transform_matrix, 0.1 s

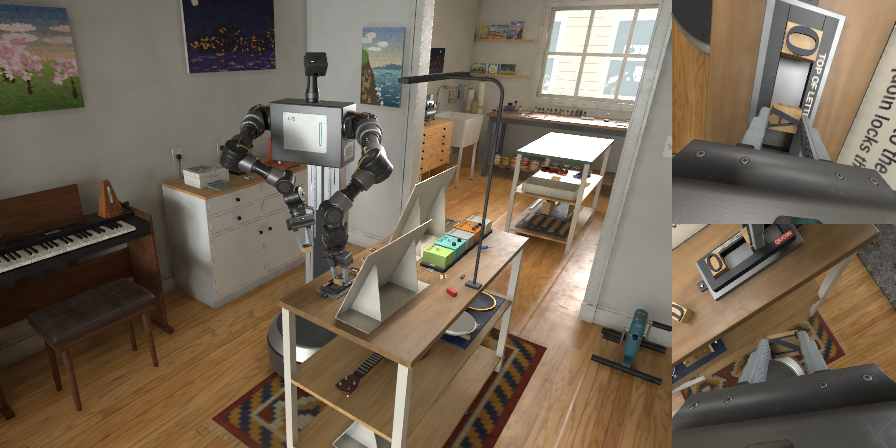R 387 127 100, 27 40 -88, 83 -57 0, 41. L 495 327 43, -19 6 -98, 26 97 1, 41. Base. Camera 1928 890 893, -86 -35 -38, -38 92 1
right matrix: 0.495 0.825 0.273 0.387 0.722 -0.565 0.399 0.127 0.483 -0.001 -0.876 0.100; gripper: 0.041
left matrix: -0.945 0.261 -0.194 0.495 0.255 0.965 0.058 0.327 0.203 0.006 -0.979 0.043; gripper: 0.041
base: 0.000 0.000 0.000

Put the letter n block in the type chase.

right matrix: 0.495 0.825 0.272 0.387 0.723 -0.565 0.398 0.127 0.482 0.000 -0.876 0.100; gripper: 0.031
left matrix: -0.946 0.261 -0.194 0.495 0.255 0.965 0.058 0.327 0.202 0.005 -0.979 0.039; gripper: 0.031
